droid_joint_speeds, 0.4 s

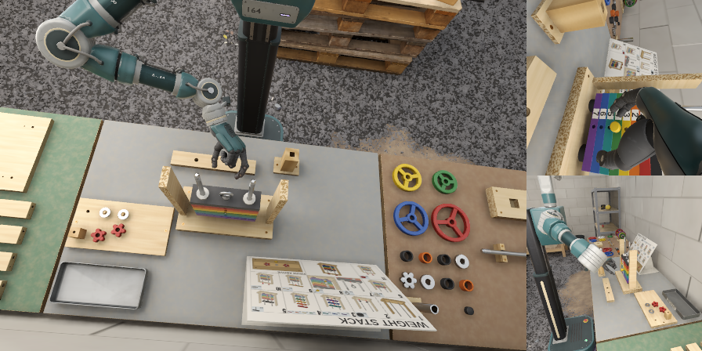R joints 62 50 -118 129 -27 -57 46, 411 -54 130, 68 -15 -72, 35 93 13, 63, tips 15 8 125, 24 87 126, 6 87 125, -10 40 66, -21 39 59. Torso joints 759. Base. Camera 719 0 933, -35 7 -93, -8 99 10

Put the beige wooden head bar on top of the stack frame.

[-0.20, -0.01, 0.17, 0.04, 0.19, -0.30, 0.39, 0.40, -0.001, -0.021, 0.000, 0.000, 0.002, 0.000, 0.000, 0.006, 0.004, 0.000, -0.001, 0.005, 0.002, 0.000, 0.001, 0.000, 0.000, 0.000, 0.000]
